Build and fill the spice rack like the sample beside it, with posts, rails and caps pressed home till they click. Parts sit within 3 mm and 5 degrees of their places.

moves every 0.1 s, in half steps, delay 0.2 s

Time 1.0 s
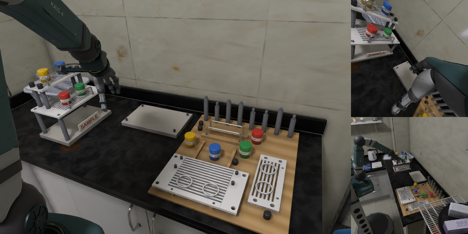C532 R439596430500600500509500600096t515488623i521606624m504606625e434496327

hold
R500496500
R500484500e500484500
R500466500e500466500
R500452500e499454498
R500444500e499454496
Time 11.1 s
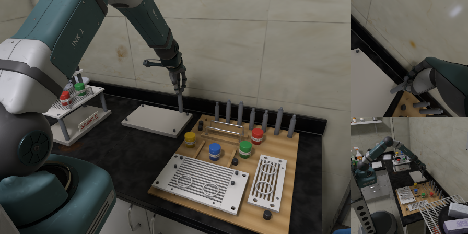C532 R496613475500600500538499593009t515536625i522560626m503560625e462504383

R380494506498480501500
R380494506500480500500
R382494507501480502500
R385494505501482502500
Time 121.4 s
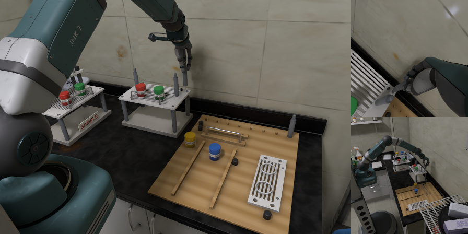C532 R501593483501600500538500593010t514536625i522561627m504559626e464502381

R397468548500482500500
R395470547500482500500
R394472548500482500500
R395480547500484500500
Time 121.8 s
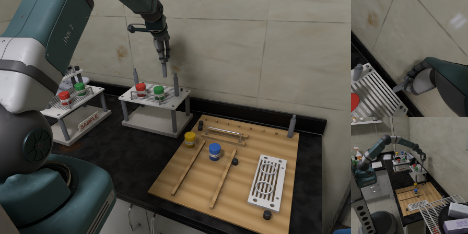C532 R480586492500600500526500597010t514536625i522561627m504559626e456501384

R411500541500486500500
R429518532500488500500
R455530520
R480530510
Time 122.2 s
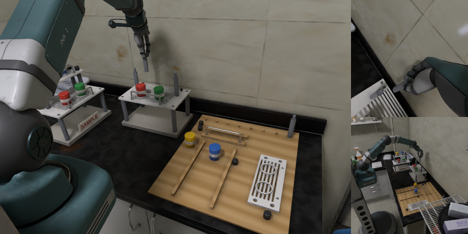C532 R461583501500600500515500599010t514536625i522561627m504559626e448505388

R491520501
hold
hold
hold
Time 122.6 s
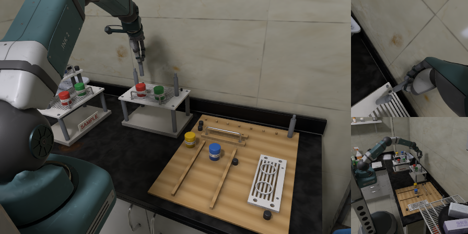C532 R457588503500600500513500599010t514536625i522561627m504559626e446509391

R503500500500500500500
hold
R500500500
hold
R499502498502500499500
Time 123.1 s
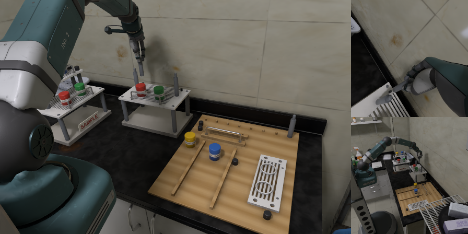C532 R457588503500600500513500599010t514536625i522561627m504559626e446509391

R502514496504500499500
R501526494509502499500
R501532494510502500500
R499528496
R500524497503500500500
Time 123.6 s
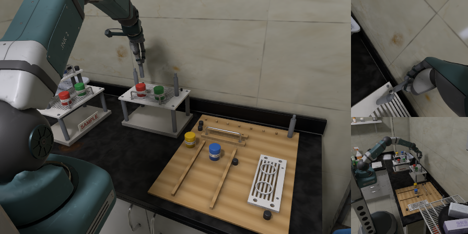C532 R457591503500600503513497599010t514536625i522561627m504559626e446508390

R500518500
R500516500
R500514500
hold
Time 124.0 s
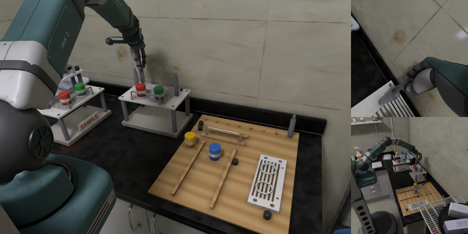C532 R457596502500600506514494599010t514536625i522561627m504559626e446509391

R500504497
hold
hold
R501504502t501506498i501495498m502498499
